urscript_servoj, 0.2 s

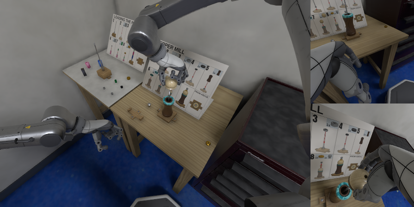R joints 114 36 -113 90 -78 94 -28, 572 -121 240, 0 -1 -100, 6 -100 1, 48, tips 13 19 134, 26 82 135, 7 82 135, -11 47 60. L joints 47 74 -78 136 76 -28 21, 400 146 63, -39 -28 -88, -59 81 0, 27, tips 15 -21 122, 17 -81 123, 7 -47 80, -11 -43 71. Torso joints 730. Base. Camera 133 -5 625, 64 -7 -76, -11 -99 0
servoj([1.9863, 0.6352, -1.9661, 1.5767, -1.3587, 1.6340, -0.4921]) # right
rq_move(138) # right
set_thumb([0.013, 0.019, 0.134]) # right
set_index([0.026, 0.082, 0.135]) # right
set_middle([0.007, 0.082, 0.135]) # right
set_ring([-0.011, 0.047, 0.060]) # right
servoj([0.8280, 1.2903, -1.3652, 2.3716, 1.3340, -0.4914, 0.3665]) # left
rq_move(188) # left
set_thumb([0.015, -0.021, 0.122]) # left
set_index([0.017, -0.081, 0.123]) # left
set_middle([0.007, -0.047, 0.080]) # left
set_ring([-0.011, -0.043, 0.071]) # left
set_torso([0.730])
set_base([0.000, 0.000, 0.0000])

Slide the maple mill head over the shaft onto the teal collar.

servoj([1.9767, 0.6237, -1.9644, 1.5810, -1.3639, 1.6243, -0.4779]) # right
rq_move(174) # right
set_thumb([0.014, 0.030, 0.133]) # right
set_index([0.025, 0.078, 0.134]) # right
set_middle([0.007, 0.076, 0.134]) # right
set_ring([-0.011, 0.046, 0.060]) # right
servoj([0.8272, 1.2906, -1.3648, 2.3729, 1.3319, -0.4913, 0.3684]) # left
rq_move(187) # left
set_thumb([0.015, -0.020, 0.122]) # left
set_index([0.016, -0.082, 0.123]) # left
set_base([0.000, 0.000, 0.0003])
